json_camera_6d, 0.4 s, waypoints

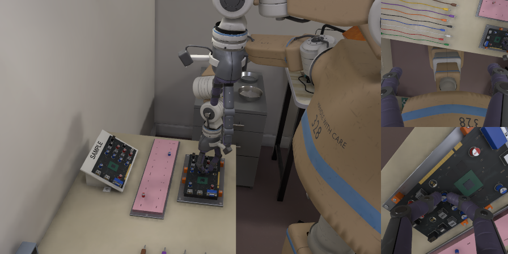R 59 143 1277, -6 84 54, -77 30 -55, 5, tips 0 -12 145, 0 10 146. L 59 -18 736, -5 84 54, -11 -54 84, 126, tips 0 75 146, 0 -74 147. Base. Camera 848, 6 -84 -54
{"right": {"position": [0.059, 0.143, 1.277], "rotation": [0.631, 0.448, -0.634, -0.774, 0.305, -0.555], "gripper": 0.005, "thumb": [0.000, -0.012, 0.145], "index": [0.000, 0.010, 0.146]}, "left": {"position": [0.059, -0.018, 0.736], "rotation": [-0.993, 0.012, -0.118, -0.106, -0.539, 0.836], "gripper": 0.126, "thumb": [0.000, 0.075, 0.146], "index": [0.000, -0.074, 0.147]}, "base": [0.000, 0.000, 0.000]}

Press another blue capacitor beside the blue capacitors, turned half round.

{"right": {"position": [0.059, 0.143, 1.277], "rotation": [0.631, 0.448, -0.634, -0.774, 0.305, -0.555], "gripper": 0.012, "thumb": [0.000, -0.015, 0.145], "index": [0.000, 0.013, 0.146]}, "left": {"position": [0.059, -0.018, 0.736], "rotation": [-0.993, 0.013, -0.117, -0.106, -0.538, 0.836], "gripper": 0.126, "thumb": [0.000, 0.075, 0.146], "index": [0.000, -0.074, 0.147]}, "base": [0.000, 0.000, 0.000]}
